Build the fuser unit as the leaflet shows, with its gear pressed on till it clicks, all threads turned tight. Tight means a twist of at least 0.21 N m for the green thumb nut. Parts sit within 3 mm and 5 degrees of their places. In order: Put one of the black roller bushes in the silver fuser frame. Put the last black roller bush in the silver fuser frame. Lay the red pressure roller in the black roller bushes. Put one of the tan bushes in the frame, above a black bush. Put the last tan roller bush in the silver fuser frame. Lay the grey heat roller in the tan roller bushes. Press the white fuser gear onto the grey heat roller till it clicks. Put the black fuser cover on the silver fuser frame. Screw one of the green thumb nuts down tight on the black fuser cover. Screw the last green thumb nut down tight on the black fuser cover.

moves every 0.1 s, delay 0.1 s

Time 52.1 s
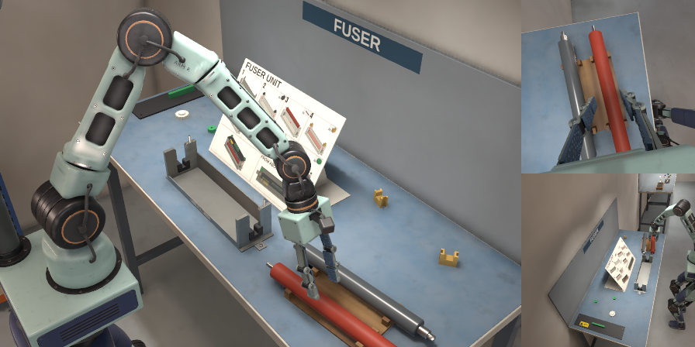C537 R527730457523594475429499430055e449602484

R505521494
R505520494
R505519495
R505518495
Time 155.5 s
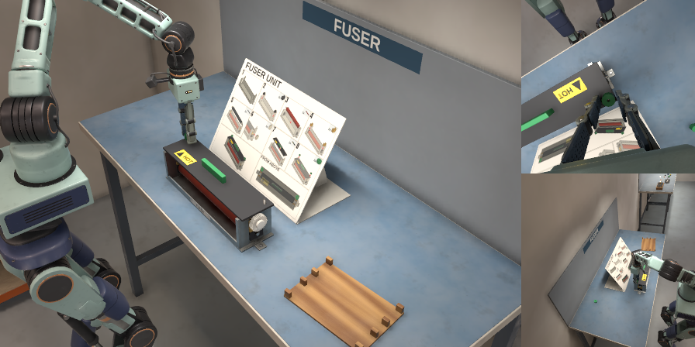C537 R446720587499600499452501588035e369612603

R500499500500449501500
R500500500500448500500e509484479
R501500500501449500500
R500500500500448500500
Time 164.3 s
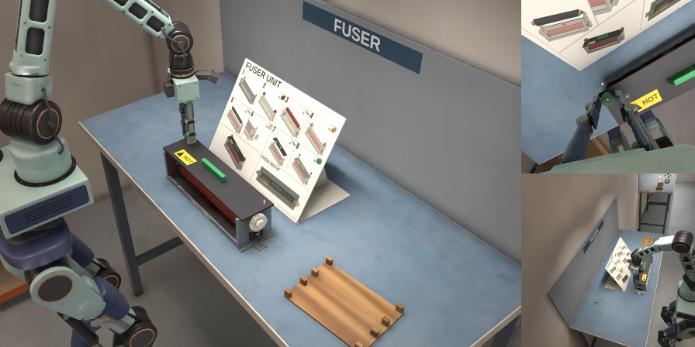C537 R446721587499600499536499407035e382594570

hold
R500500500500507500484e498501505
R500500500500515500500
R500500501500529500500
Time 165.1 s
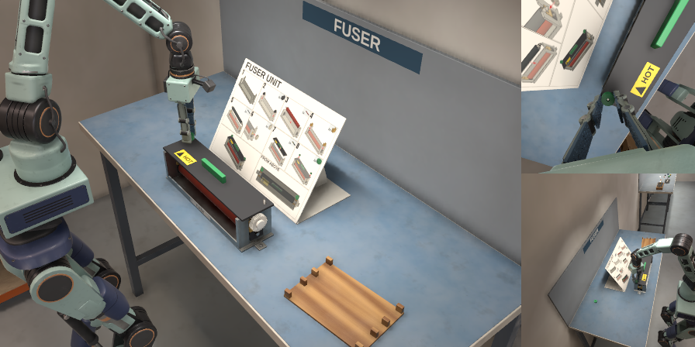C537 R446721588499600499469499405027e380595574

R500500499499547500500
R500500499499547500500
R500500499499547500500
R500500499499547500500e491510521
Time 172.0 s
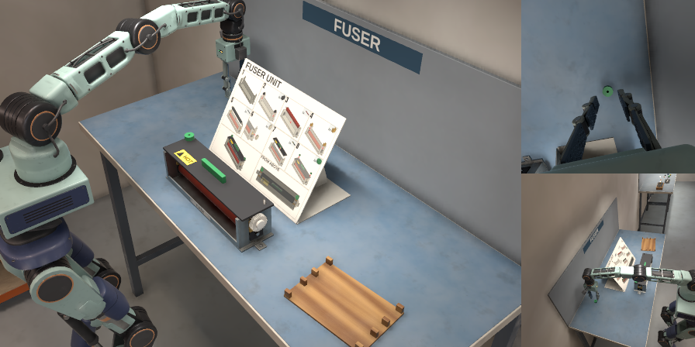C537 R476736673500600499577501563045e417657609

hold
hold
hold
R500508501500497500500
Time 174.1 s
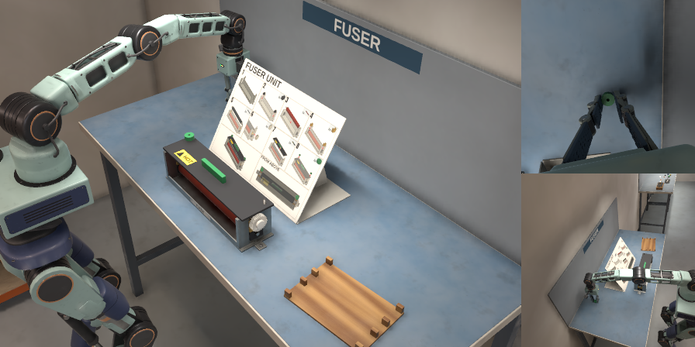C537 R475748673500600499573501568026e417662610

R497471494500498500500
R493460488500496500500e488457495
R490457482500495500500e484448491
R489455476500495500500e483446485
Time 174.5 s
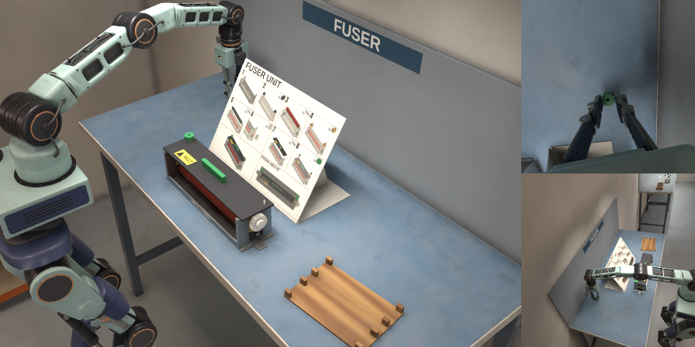C537 R474737670500600499571501570026e415650609

R489457470499495501500e484450480
R488462465499495501500
R489467462499496501500
R490472457499497500500
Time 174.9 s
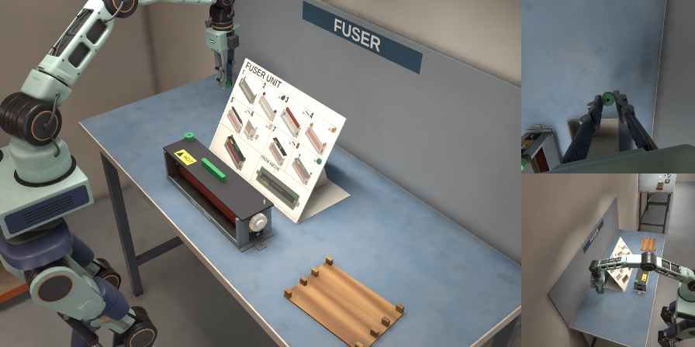C537 R469719658500600500565500576026e407626600

R493477453499497500500
R495482450
R497485449499499501500
R499489448
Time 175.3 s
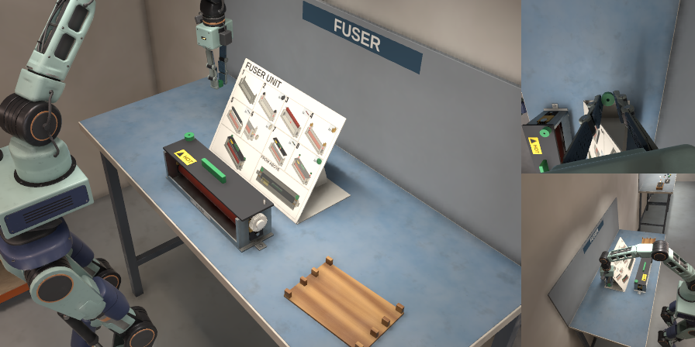C537 R465708638500600500562500578026e400609586

R501492448
R504495448499501500500
R506497448499502500500
R507499448499503501500e495490481
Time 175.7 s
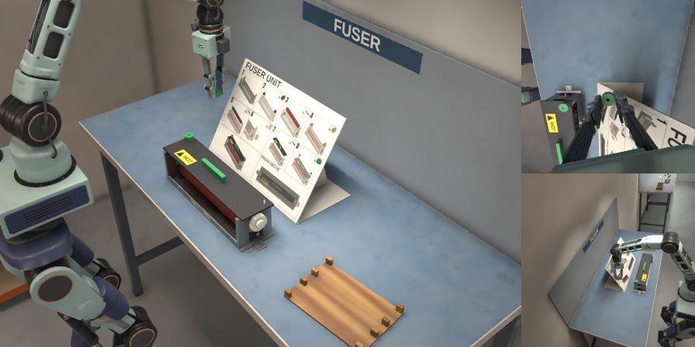C537 R465704615500600500562500578026e395600573

R509500448499503501500e497493484
R511501449499504500500e499494484
R512503448500504500500e501496484
R513503449500504500500
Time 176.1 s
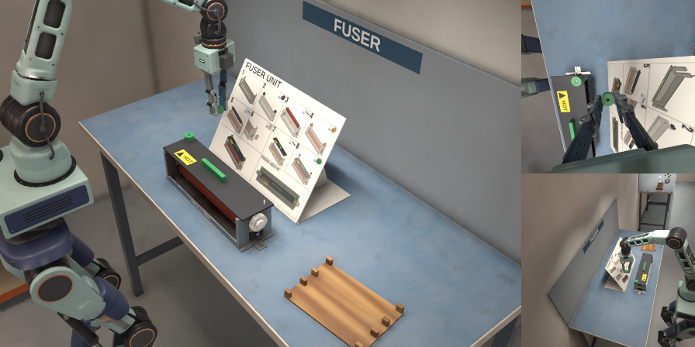C537 R468704592499600499566501575026e394596565

R515504449499505500500
R516504450499505500500
R517505451499505500500
R518506451499505500500
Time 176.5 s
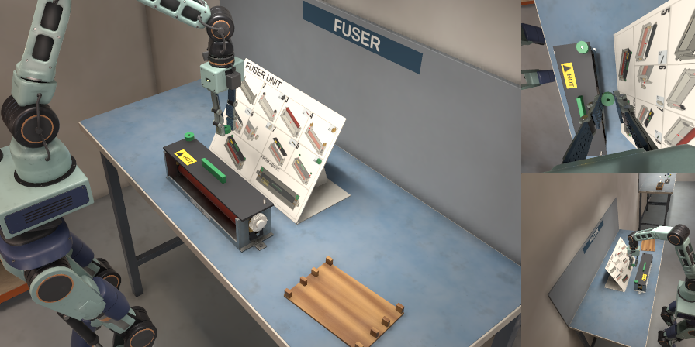C537 R474706569499600500571501570026e397596559

R520506451500505499500
R521506452500504499500
R521507453499504500500
R523508453499504500500e525513492
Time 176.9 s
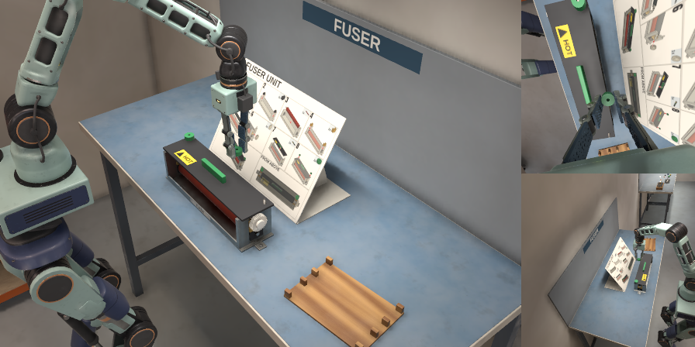C537 R482708548499600500576501565026e404598554

R524508455500504499500e525514491
R524508455500504499500
R524510458
R519511469499502500500
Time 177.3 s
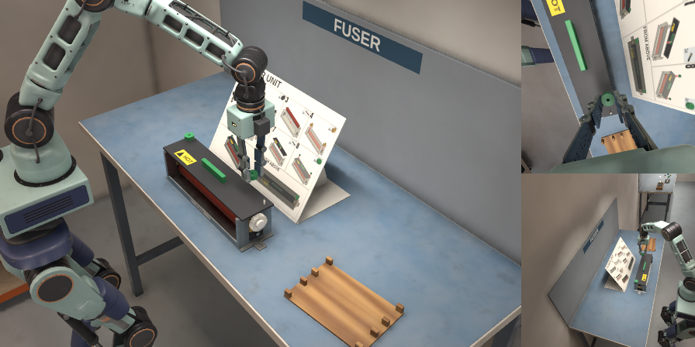C537 R492712527498600500580501560026e416605549

R513510480
R506506491
R501502497500500499500
hold
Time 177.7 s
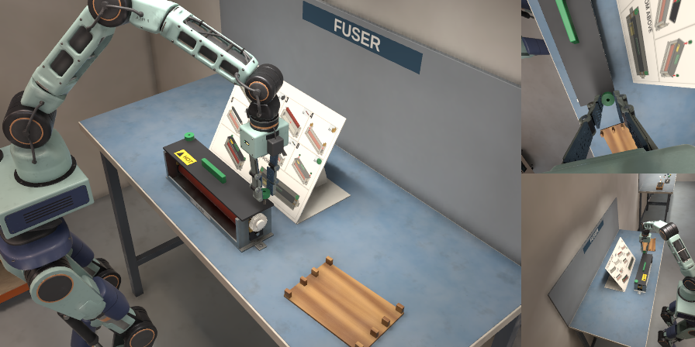C537 R498716517498600499581502559026e423610545

hold
hold
R501501501
R501503501
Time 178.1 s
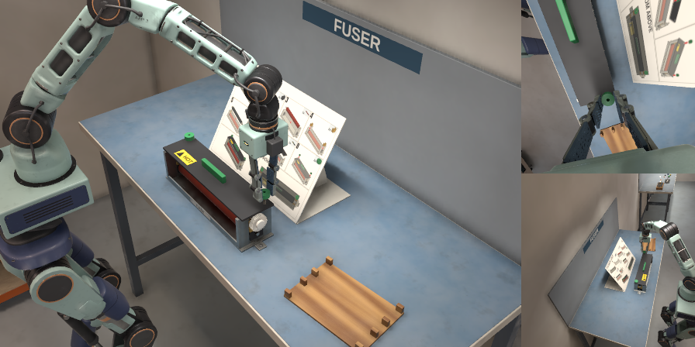C537 R498716517499600499581501559026e423610545

R500504500500499501500
R500505500
R500505500
R500505500
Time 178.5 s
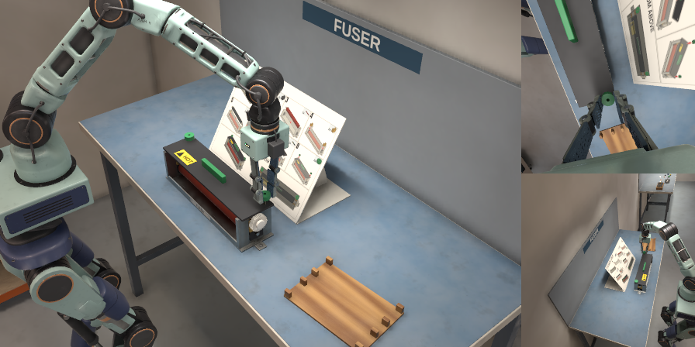C537 R498718517498600499580502560026e424611545

R500500500
hold
hold
hold
hold
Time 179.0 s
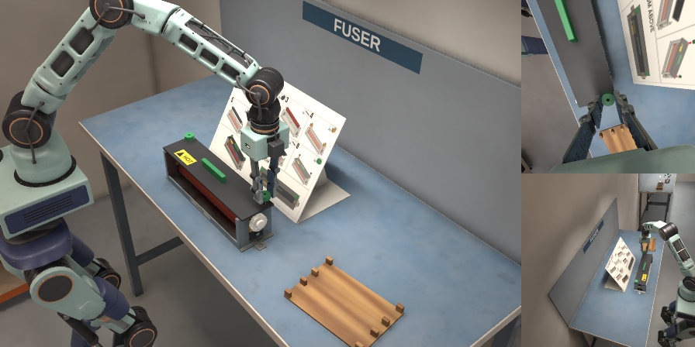C537 R498718517498600499580502560026e424611545

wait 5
R500501500
R500503500
R500505500
R500507500
R500500500
hold
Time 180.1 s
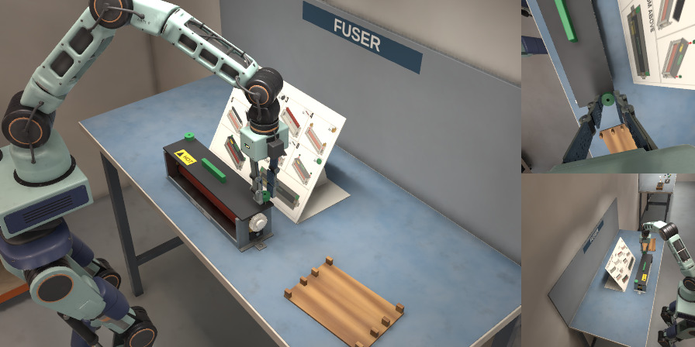C537 R498718517498600499580502560026e424611545

hold
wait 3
R500501500
R500502500
R500503500
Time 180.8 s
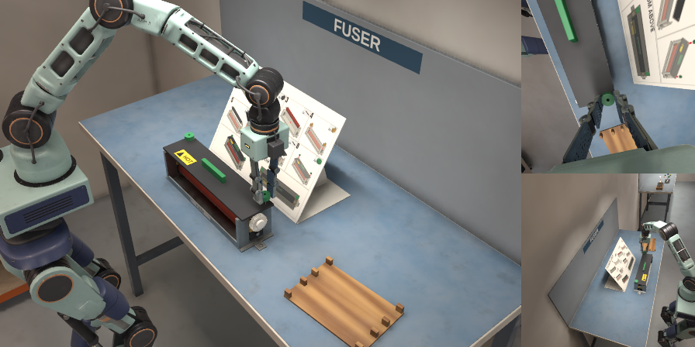C537 R498718517498600499580502560026e424611544

R500503500
R500503500
R500503500
R500503500
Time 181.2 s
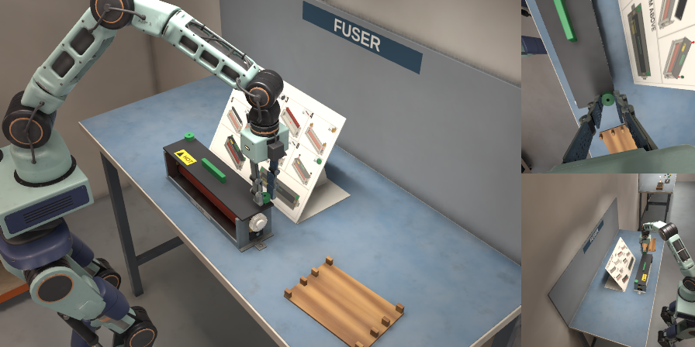C537 R498719517498600499580502560026e424611544

R500502500
R501502500
R501502500
R501503500
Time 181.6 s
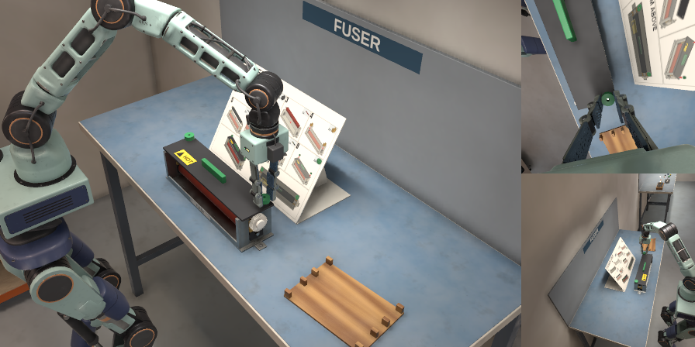C537 R497720517498600500580502560026e424612544

R501504500
hold
R501503500
hold
R502503500
R502503499
R501503499
R500502499
R500503500
hold
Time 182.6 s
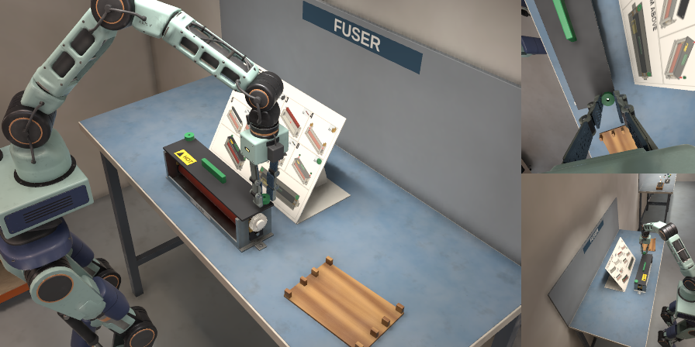C537 R497720517498600500580502560026e424612544

hold
R500503501
R501503502
R501503501
R502503501
hold
R503503501
hold
R503502499
hold
R503503499
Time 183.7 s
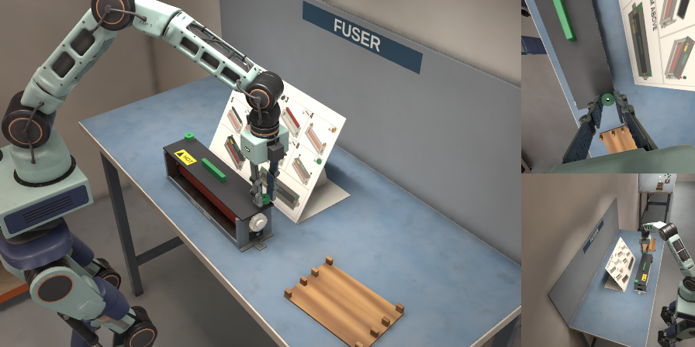C537 R497720517497600500580502560026e425612544

R503503498
R502503497
R501502497
R500502498499500499500
R500503499
R499503499
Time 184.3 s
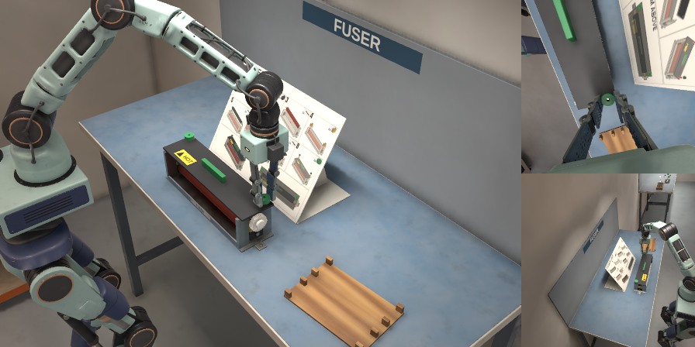C537 R497720517498600499580502560026e424612544

R499503499500501500500
R499503500
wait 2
R498503500
R497503501
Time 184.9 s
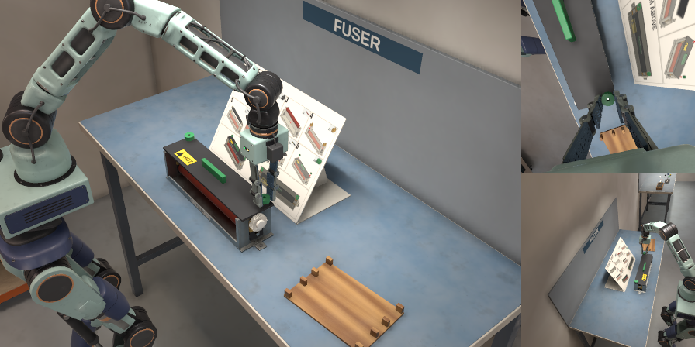C537 R497720517498600499581502559026e424611544

R498503502
R497503503
R497503504
R497503505
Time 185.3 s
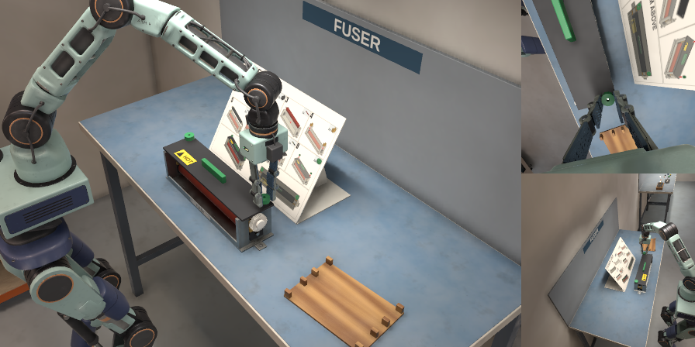C537 R497720517499600499581502559026e424611545

R497503506
R498504507
hold
R500503505
R500503504500499500500
R500503503
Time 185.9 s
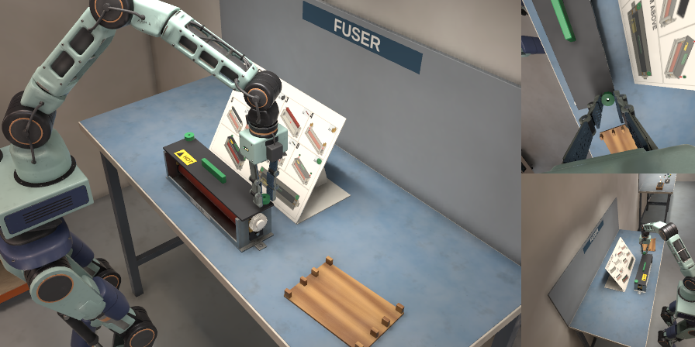C537 R497720517499600498581502559026e424611545

R500502502
R500500501
hold
R500501500
R500502500500501501500
R500503500
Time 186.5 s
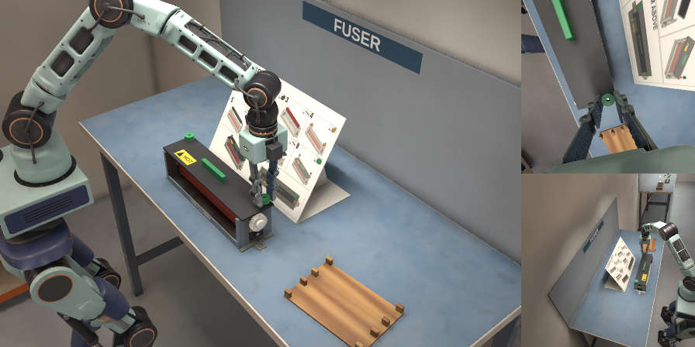C537 R497720517499600498580502559026e424611545

hold
R501503500
hold
R502503500
R503503500
R504503500
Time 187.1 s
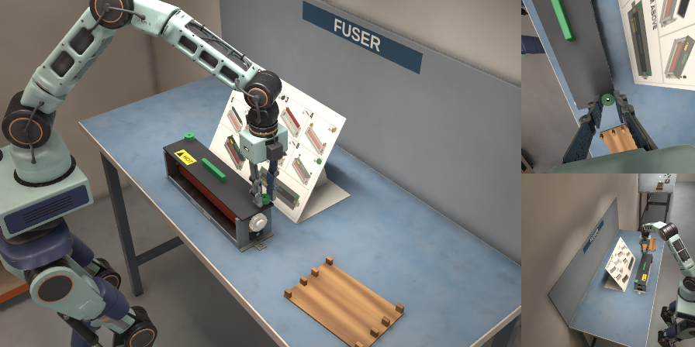C537 R497720517499600498581502559026e424611545

R505503500
R506503499
R504503499500500499500
R503503499
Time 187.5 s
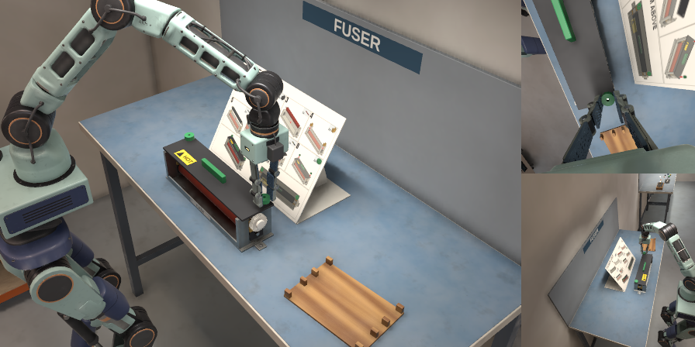C537 R497720517498600499581503559026e425612545

R501502499500500499500
hold
hold
R503501498
R504500497
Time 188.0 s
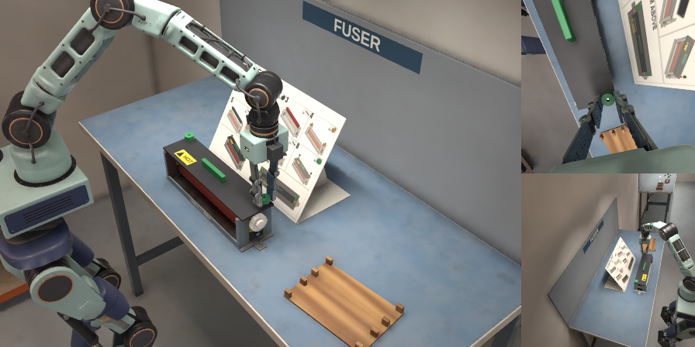C537 R497720517498600499581502559026e424611545

R505499497
R506500496
R506501495500500499500
R506502495
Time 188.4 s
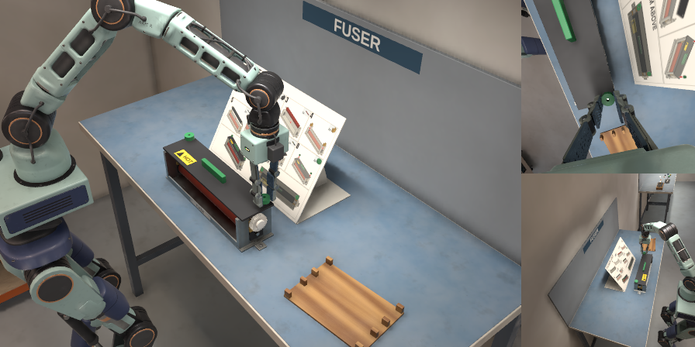C537 R497720517497600499581503559026e425612544

R505502495
R503502496
R502502497
R500502498499501499500
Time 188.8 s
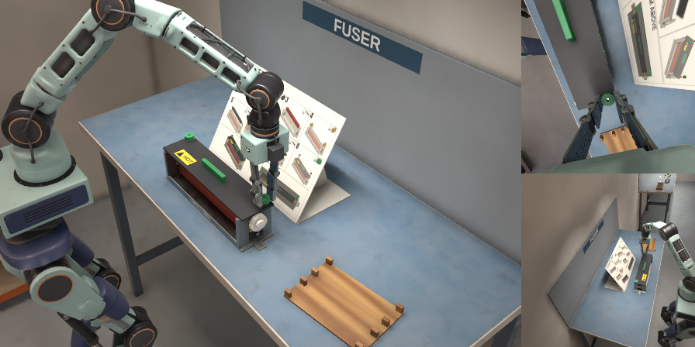C537 R497720517497600500581502559026e425612544

R499502499
R498503499
R498503500
hold
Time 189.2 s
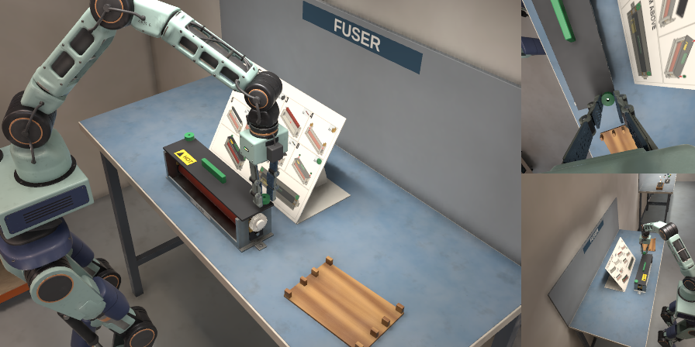C537 R497720517498600499581502558026e424611544

R498503500500500500500
R499503500
R498503500
R498503499
R497503498
hold
R496503498
R495503497
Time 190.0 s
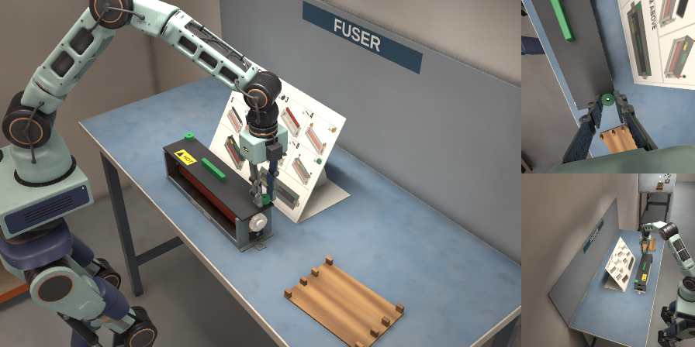C537 R497720517499600499581501559026e424611544

R494503496
R493503496
R494502496
R495501497
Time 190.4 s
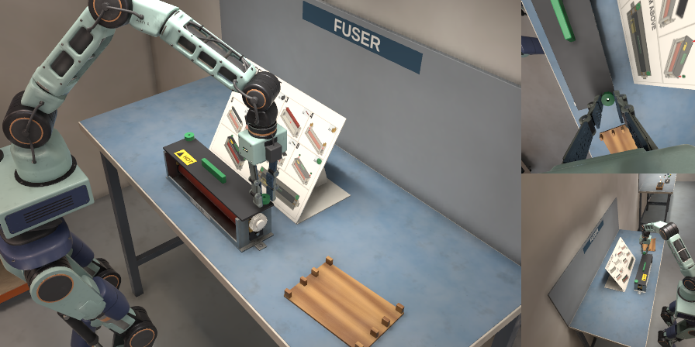C537 R497720517500600499581501559026e423610544

R497499497
R499500498
R499501498
R499503498
R499504498
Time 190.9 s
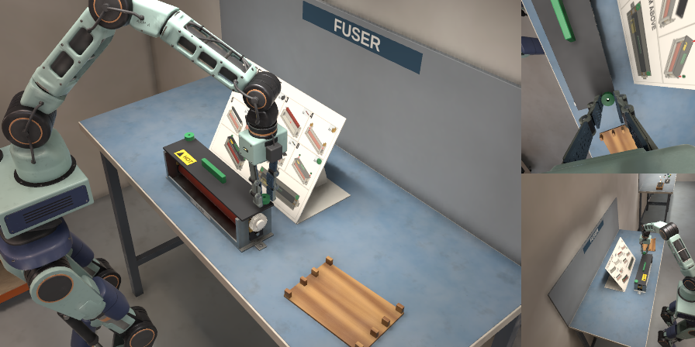C537 R497720517499600499581501559026e423611544

hold
hold
R500503499
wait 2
R499503500
R499503499
R498503500
hold
R497503501
R496503502
R495503502
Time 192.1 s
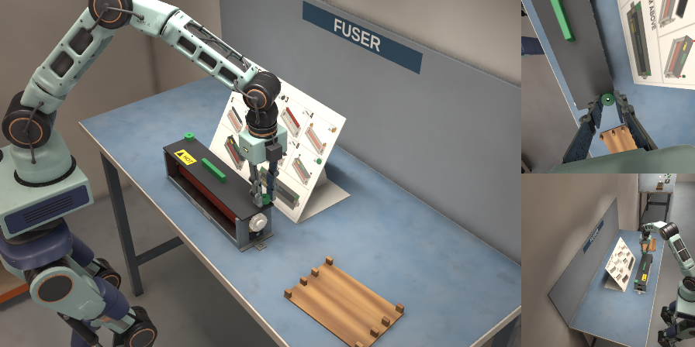C537 R497720517500600499581501558026e423611544

R494503503
R494503504
R496504504
R497504503
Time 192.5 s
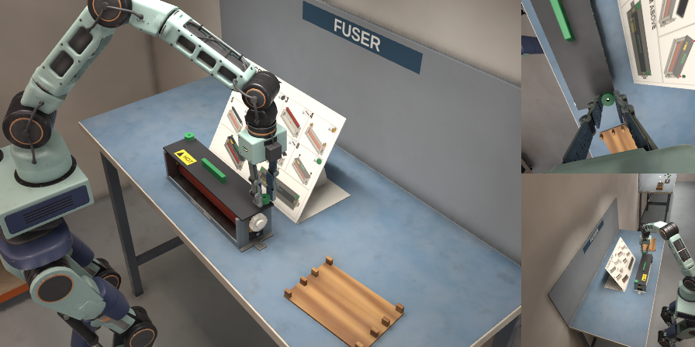C537 R497720517500600498581501558026e423610544

R498503502
R500504501
R500503500
R501503500
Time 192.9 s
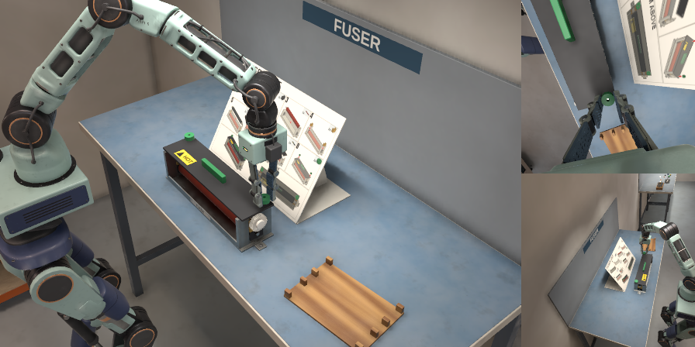C537 R497720517500600499581501558026e423611544

hold
R501503499
hold
R500503500
R501503500
R501503501
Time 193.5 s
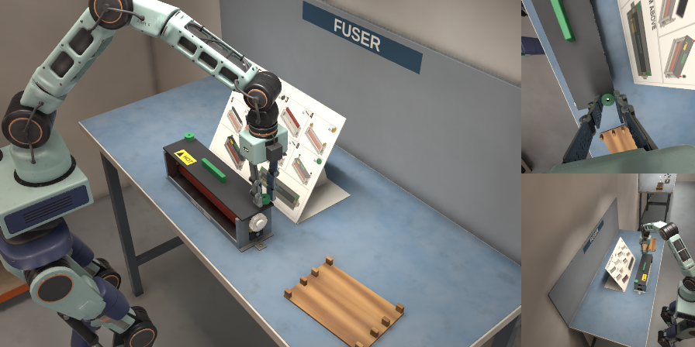C537 R497720517499600499581501558026e424611544

R501503502
hold
R502503503
R503503505
hold
R504503506
hold
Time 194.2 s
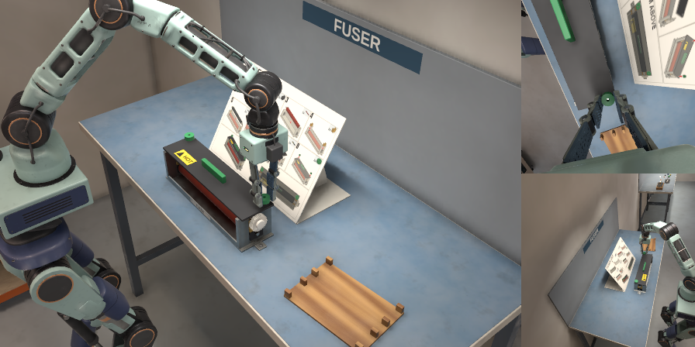C537 R497720517499600499581502558026e424611544

R503503505
R501503504
R500503503500499500500
R499503502
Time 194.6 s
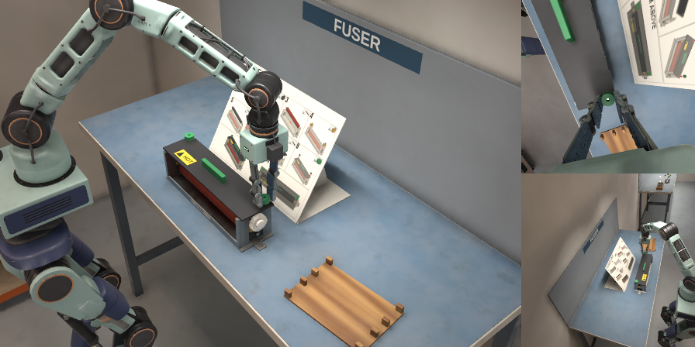C537 R497720517498600499581502558026e424611544

R499503501
R498503500
R498503499
hold
R499503498
R499503499
hold
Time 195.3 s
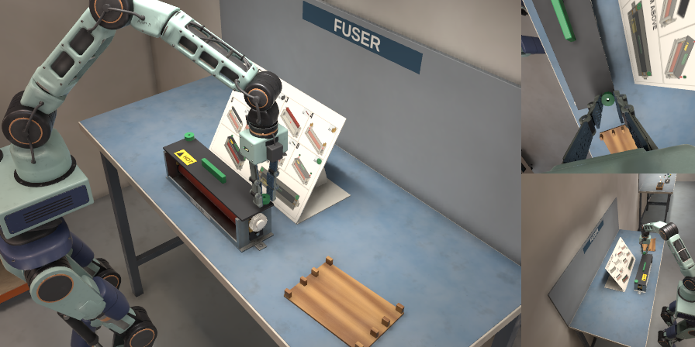C537 R497720517499600499581502559026e424611544

R500503499
R501503499
R502503499
R503503498
R504503498
R505503498
R507503498
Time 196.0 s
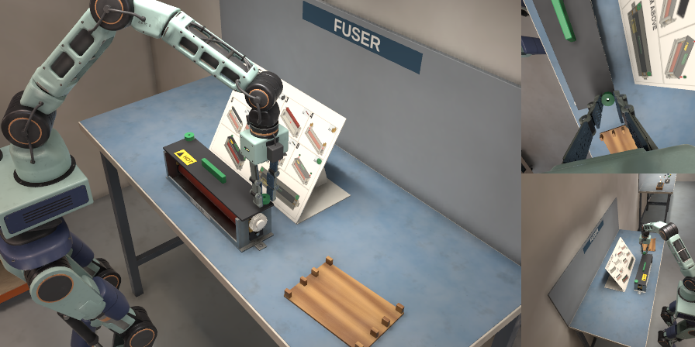C537 R497720517498600499581502559026e424612544

R506502498500501499500
R504502498
R503503499
R501502499
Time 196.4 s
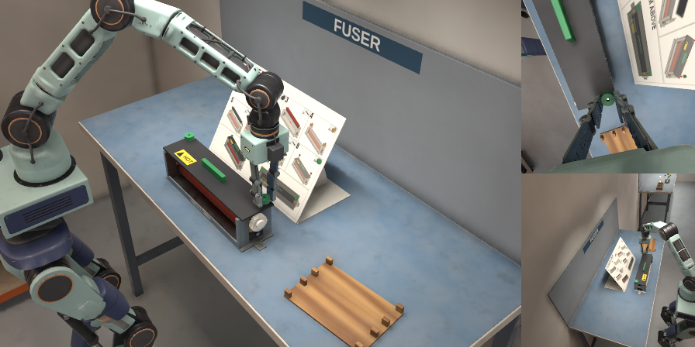C537 R497720517497600499581502558026e425612543

R500502500
R499503500
R498503500
R498503500500499500500
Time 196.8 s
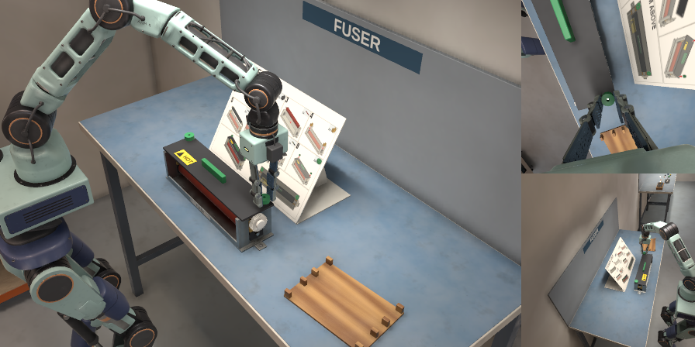C537 R497720517499600499581502558026e424611544

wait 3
R499503499
hold
R499503498
R500503497
R500503496
R500503494
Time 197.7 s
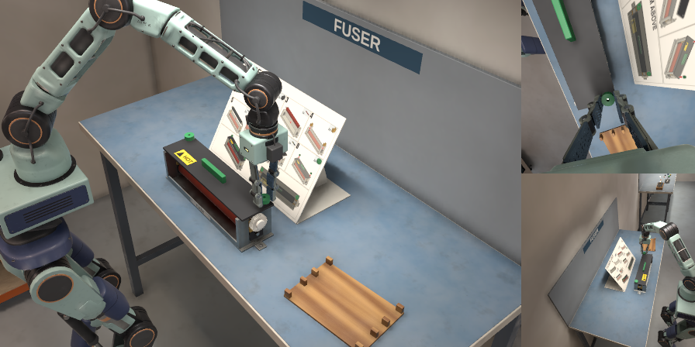C537 R497720517499600499581502559026e424611543

R500503493
R500503492
R500503491
hold
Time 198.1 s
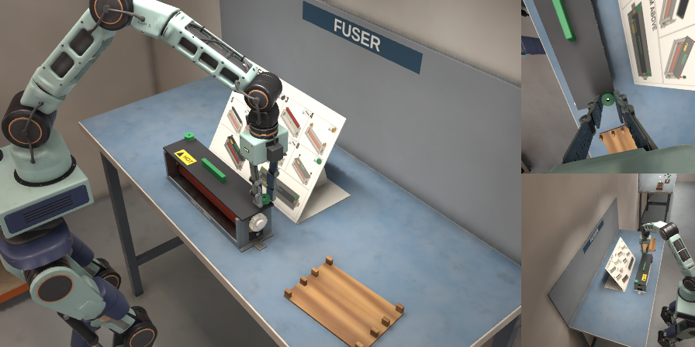C537 R497720517498600500581501559026e424611543

hold
R501500499500500500500
hold
hold
